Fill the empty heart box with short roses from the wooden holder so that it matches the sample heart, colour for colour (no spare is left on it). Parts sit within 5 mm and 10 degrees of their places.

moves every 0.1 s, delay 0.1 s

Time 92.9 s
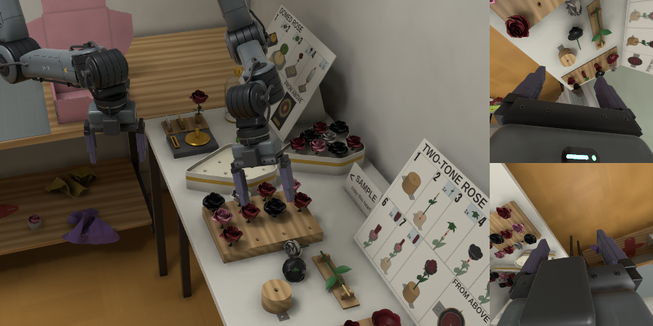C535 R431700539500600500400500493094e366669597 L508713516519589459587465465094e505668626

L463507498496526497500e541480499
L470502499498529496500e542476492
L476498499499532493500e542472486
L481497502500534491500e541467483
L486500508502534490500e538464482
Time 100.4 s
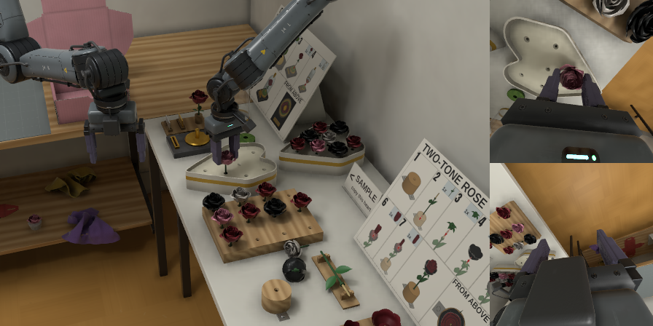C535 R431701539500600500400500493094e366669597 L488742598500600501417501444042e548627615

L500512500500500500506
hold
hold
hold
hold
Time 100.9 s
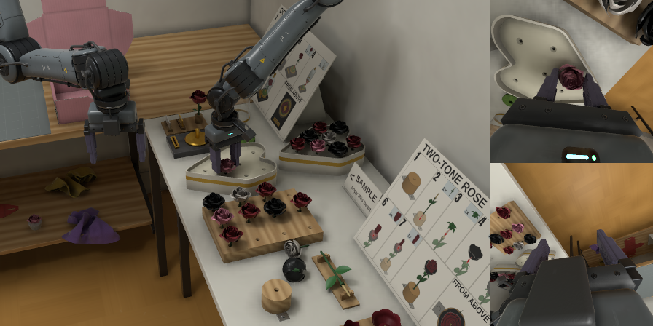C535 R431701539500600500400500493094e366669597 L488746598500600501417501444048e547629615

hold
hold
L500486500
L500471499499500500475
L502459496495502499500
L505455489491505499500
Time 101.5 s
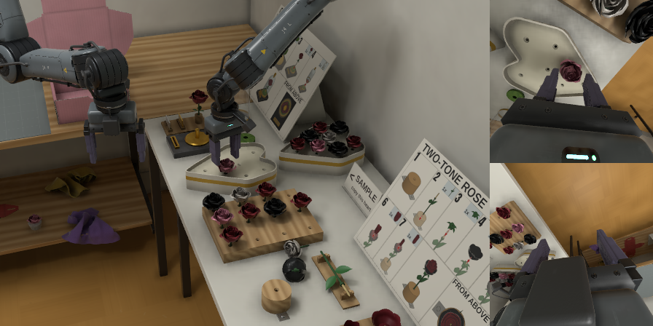C535 R431701539500600500400500493094e366669597 L488735597501600498416499445041e550622617

L512468472487507498500
L520485456485508497500
L523495448485508497500
L524498447485508497500
L525498446485509497500
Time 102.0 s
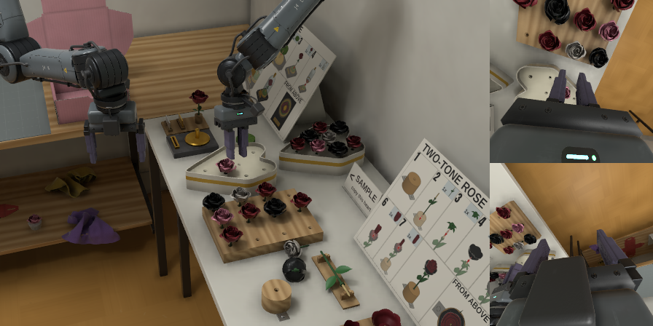C535 R431701539500600500400500493094e366669597 L498726575503596472409491459023e554612622

L525498447484509496500
L524498447484508495500e499501494
L523498448485508495500
L524497446484507495500
L524498448484506494500
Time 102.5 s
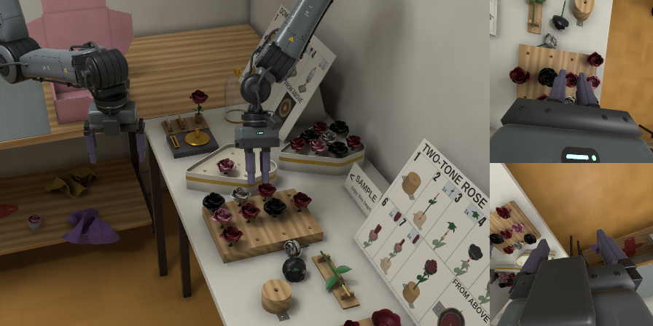C535 R431701539500600500400500493094e366669597 L511725546505584445403490476023e554613619

L523498449485506494500
L524498448485506494500
L524498448484505494500
L523501450484504494500
L521512455485503494500
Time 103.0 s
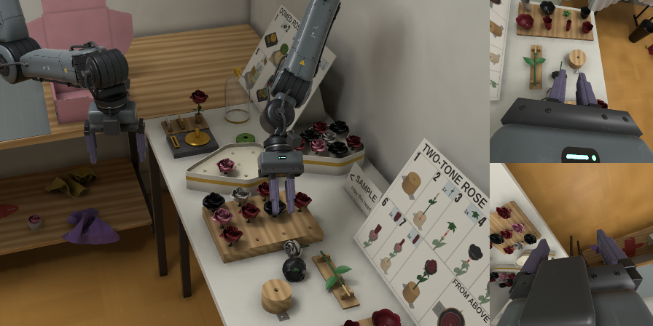C535 R431701539500600500400500493094e366669597 L524724517507564423401496488023e549622612

L518524462487502495500
L510533476492501497500
L504535490
L501523498
hold
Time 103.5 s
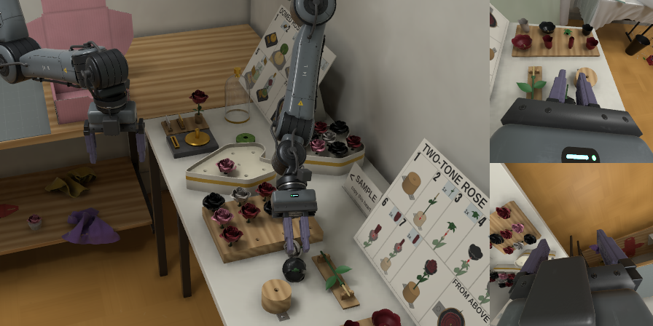C535 R431701539500600500400500493094e366669597 L529738505508553416400500491023e538638604

L501501501
hold
hold
hold
L500514501505499501500e496502493
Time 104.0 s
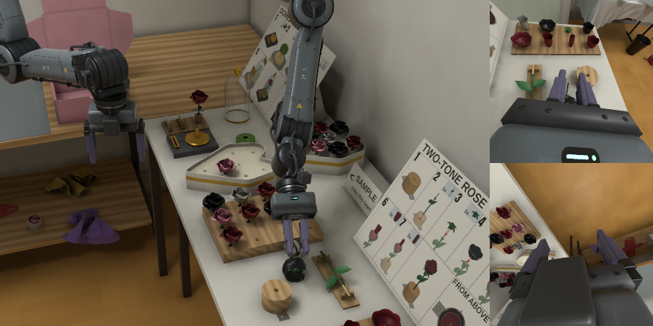C535 R431701539500600500400500493094e366669597 L530738506508553416400500491023e538638604

L501526502509498501500e491505489
L499525500
L500521501502500500500
L500519502
L500514500501500500477
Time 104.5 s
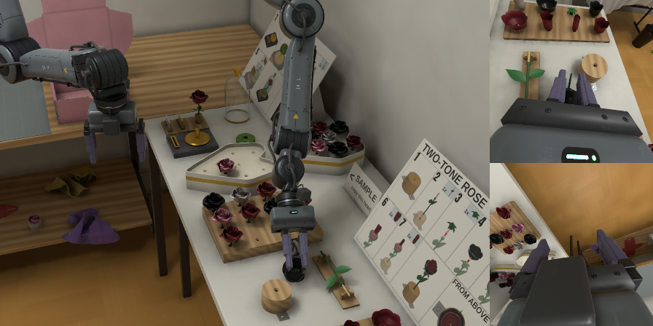C535 R431701539500600500400500493094e366669597 L530751506509560420401500489023e531644600

L499508499
L500504500
L501502501
hold
hold
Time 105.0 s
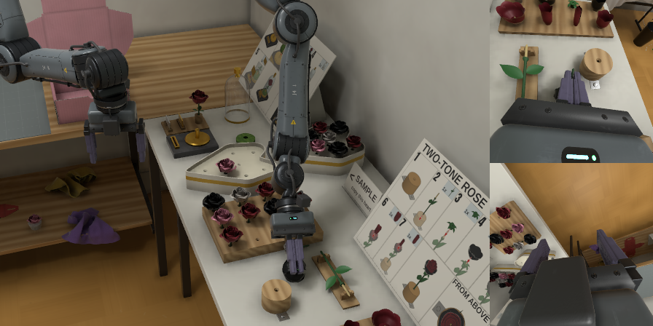C535 R431701539500600500400500493094e366669597 L530753506508561421401500489003e529646600

hold
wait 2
L500484500
L500467500
L503458502502500500500
L504459506505500501500
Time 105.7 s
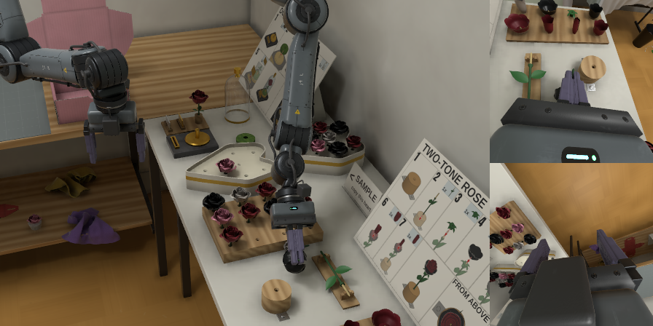C535 R431701539500600500400500493094e366669597 L530742507509561422401500489002e538637603

L510475518510500502500
L517494529515500502500
L520502534517500502500
L520503535518500502500
L521503535519500502500
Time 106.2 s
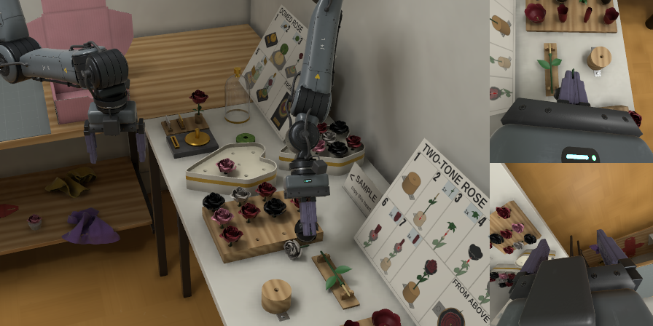C535 R431701539500600500400500493094e366669597 L539736522507580440401500488003e549621609

L522503535519500502500
L521502535518500502500
L520503536518500502500
L521502536518500502500
L521502536519500502500
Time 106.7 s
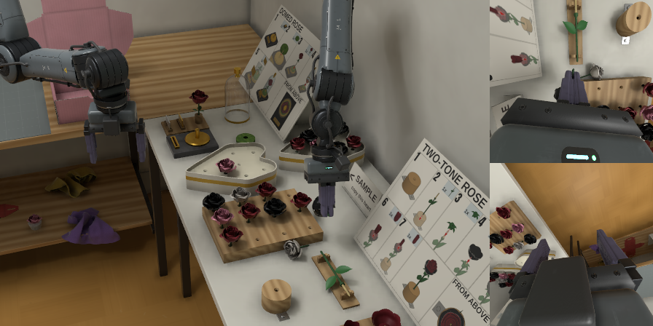C535 R431701539500600500400500493094e366669597 L550737541504595470401501489003e552614612

L521502536519500502500
L519504534518500502500
L515514528518500502500
L509526519518500502500
L503538509512500501500e476531464
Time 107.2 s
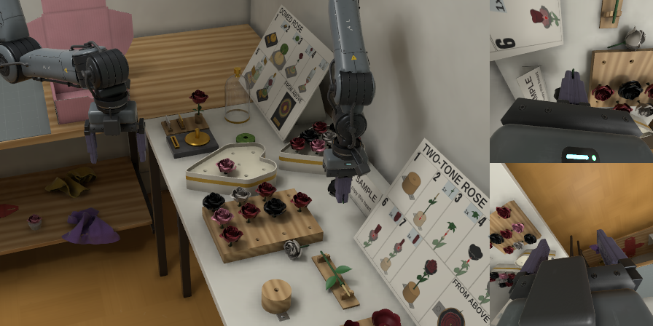C535 R431701539500600500400500493094e366669597 L560743557500600504401501489003e549619604

L500544502506500500500
L500541500
L500534501500501500519
L500519500
L500506500500500499500
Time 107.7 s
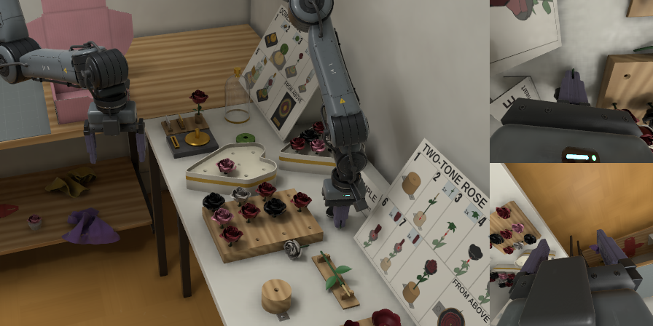C535 R431700539500600500400500493094e366669597 L560761558499600509401500490002e535634592

hold
hold
R500500500
hold
L500499499
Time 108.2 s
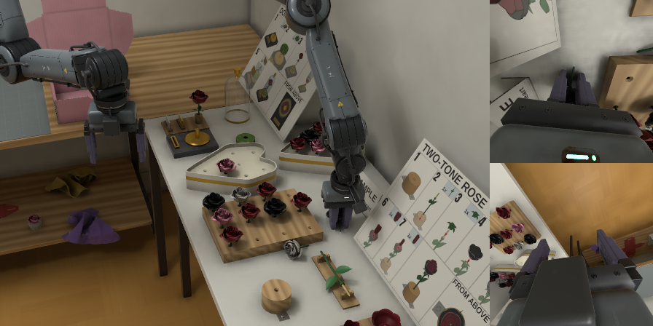C535 R431701539500600500400500493094e366669597 L560762558500600509401501490022e535634592

hold
hold
hold
L500487500
L500475500499500500540
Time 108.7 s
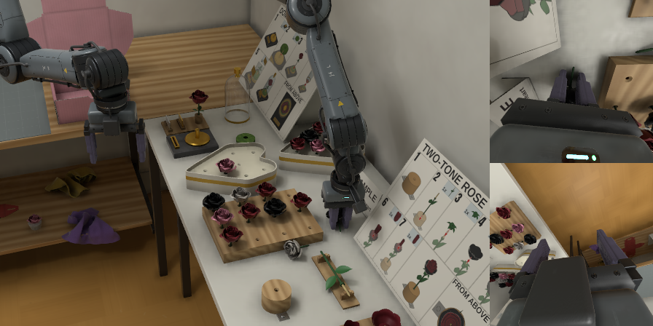C535 R431701539500600500400500493094e366669597 L559760558500600509401501490022e537632593

L502475499493500499540
L501481497487500499540
L499486499484500499540
L499487499482500499529
L499488501481500499500
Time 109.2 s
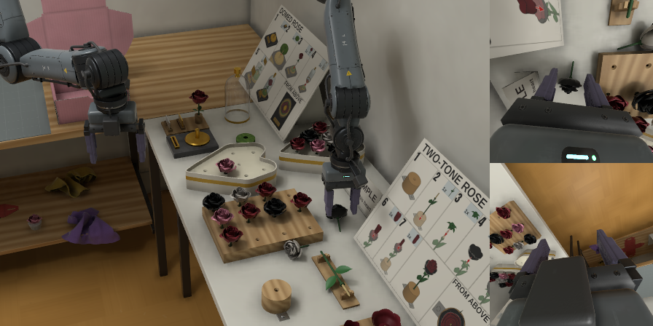C535 R431701539500600500400500493094e366669597 L560749557503599486401501489066e550619610

L500490504481500499500
L499493506481500499500
L499495508481500498500
L499497509481500498500
L499499509482501498500
